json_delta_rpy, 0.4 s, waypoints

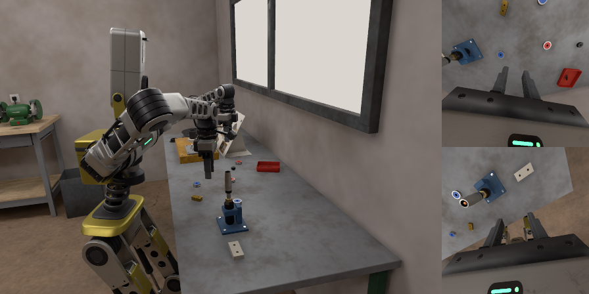R 343 -71 275, 0 0 -100, 0 -100 0, 50. L 375 294 287, 1 0 -100, 23 97 0, 30. Base. Camera 504 -1006 662, -12 95 -30, 99 11 -5

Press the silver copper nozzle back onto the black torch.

{"done": true}
